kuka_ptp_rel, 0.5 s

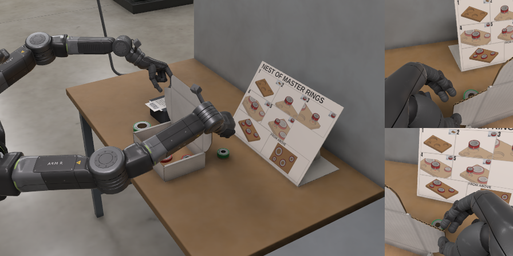R joints 106 37 -79 43 113 -61 13, 735 -266 188, -1 62 -79, 100 1 0, 12, tips 16 35 122, 23 61 124, 6 62 124, -10 40 65, -22 39 58. L joints 118 25 -107 59 117 -40 41, 732 74 188, 1 -61 -80, -100 -1 0, 26, tips 15 -28 124, 23 -69 125, 6 -69 124, -10 -40 66, -21 -39 59. Torso joints 172. Base. Camera 63 -1311 981, 42 73 -54, 87 -50 0

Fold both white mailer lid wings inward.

R: PTP_REL {A1 -0.57, A2 0.05, A3 -0.22, A4 2.79, A5 -1.21, A6 1.65, A7 2.56}
R: GRIP(21.2)
R: SET_thumb({thumb_x 0.1, thumb_y -0.5, thumb_z -0.3})
R: SET_index({index_x -0.6, index_y 0.7, index_z -0.7})
R: SET_middle({middle_x 0.0, middle_y -0.6, middle_z -0.7})
R: SET_ring({ring_x 0.0, ring_y 0.9, ring_z -0.1})
R: SET_little({little_x -1.0, little_y 0.6, little_z -0.1})
L: PTP_REL {A1 -0.39, A2 -1.57, A3 -0.32, A4 -0.04, A5 -1.19, A6 0.99, A7 2.00}
L: GRIP(12.5)
L: SET_thumb({thumb_x 0.1, thumb_y -1.9, thumb_z 0.3})
L: SET_index({index_x 0.6, index_y 3.0, index_z 0.7})
L: SET_middle({middle_x 0.6, middle_y 3.0, middle_z 1.0})
L: SET_ring({ring_x -0.2, ring_y -0.2, ring_z -0.3})
L: SET_little({little_x 0.7, little_y -0.4, little_z 0.7})
